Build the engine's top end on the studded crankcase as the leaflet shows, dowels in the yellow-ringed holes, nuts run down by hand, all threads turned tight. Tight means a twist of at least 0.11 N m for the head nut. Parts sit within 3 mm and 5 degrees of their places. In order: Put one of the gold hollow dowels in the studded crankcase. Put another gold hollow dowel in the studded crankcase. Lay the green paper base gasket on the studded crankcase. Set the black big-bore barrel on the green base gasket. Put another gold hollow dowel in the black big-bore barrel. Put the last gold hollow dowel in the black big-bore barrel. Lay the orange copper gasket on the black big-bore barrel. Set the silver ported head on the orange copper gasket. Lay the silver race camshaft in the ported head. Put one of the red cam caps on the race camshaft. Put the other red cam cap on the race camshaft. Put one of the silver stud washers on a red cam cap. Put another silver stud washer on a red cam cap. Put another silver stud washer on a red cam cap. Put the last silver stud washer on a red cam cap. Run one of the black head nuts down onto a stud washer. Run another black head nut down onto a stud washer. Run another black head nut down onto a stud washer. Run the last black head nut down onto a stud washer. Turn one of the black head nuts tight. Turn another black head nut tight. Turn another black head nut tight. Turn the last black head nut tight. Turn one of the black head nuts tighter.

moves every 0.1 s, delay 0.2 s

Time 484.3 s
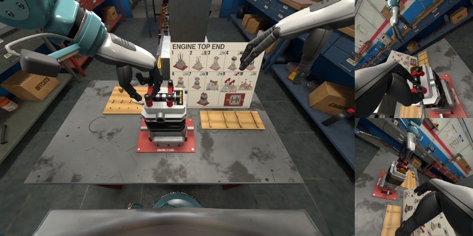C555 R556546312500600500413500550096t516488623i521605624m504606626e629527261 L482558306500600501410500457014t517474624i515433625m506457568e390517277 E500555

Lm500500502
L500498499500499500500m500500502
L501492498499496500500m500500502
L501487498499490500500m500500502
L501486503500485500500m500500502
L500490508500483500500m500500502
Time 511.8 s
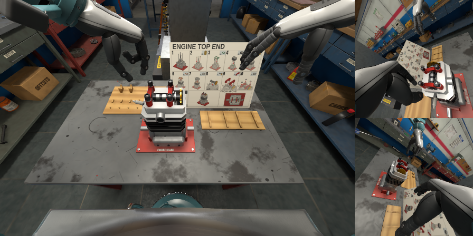C555 R556546312500600500413500550096t516488623i521605624m504606626e629527261 L470548313501600500426501433011t516472624i515435625m507457574e384514268 E500555

L450492488499493501500
L458493491500494501500
L468495493500495501500
L483497496
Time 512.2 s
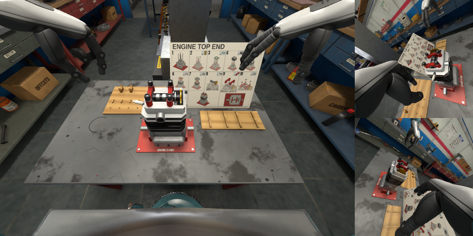C555 R556546312500600500413500550096t516488623i521605624m504606626e629527261 L449544308501600500433501425011t516472624i515435625m507457574e373522253 E500555

L495499499
hold
hold
hold
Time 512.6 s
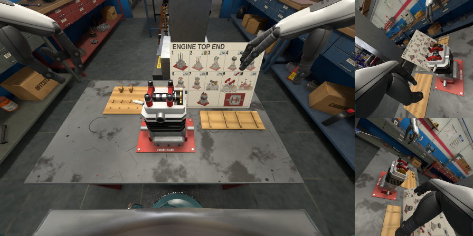C555 R556546312500600500413500550096t516488623i521605624m504606626e629527261 L442543307500600500436500423011t516472624i515435625m507457574e372524250 E500555

hold
hold
hold
hold
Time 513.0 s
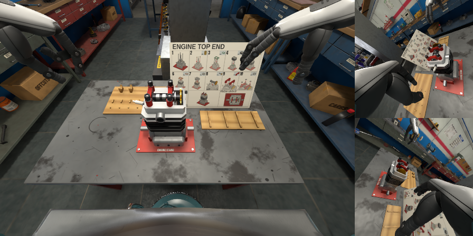C555 R556546312500600500413500550096t516488623i521605624m504606626e629527261 L442544307500600500436500423011t516472624i515435625m507457574e372524250 E500555

hold
hold
hold
hold
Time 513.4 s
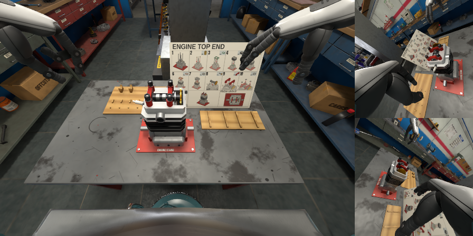C555 R556546312500600500413500550096t516488623i521605624m504606626e629527261 L442544307500600500436500423011t516472624i515435625m507457574e372524250 E500555

done
